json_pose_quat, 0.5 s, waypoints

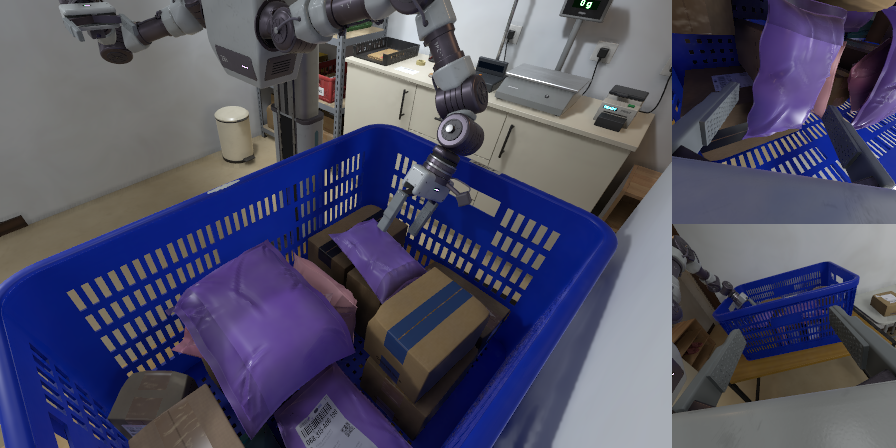R 432 -38 584, 8 99 -12, 100 -8 1, 104. L 206 686 291, 48 -14 -86, 83 -23 50, 104. Camera 740 956 791, -58 -49 -65, -68 74 4
{"right": {"position": [0.432, -0.038, 0.584], "rotation": [0.447, -0.546, -0.511, -0.492], "gripper": 0.104}, "left": {"position": [0.206, 0.686, 0.291], "rotation": [0.209, 0.769, 0.583, 0.156], "gripper": 0.104}}

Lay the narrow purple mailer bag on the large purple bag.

{"right": {"position": [0.433, -0.037, 0.583], "rotation": [0.447, -0.545, -0.511, -0.492]}, "left": {"position": [0.234, 0.681, 0.240], "rotation": [0.207, 0.772, 0.579, 0.158], "gripper": 0.103}}
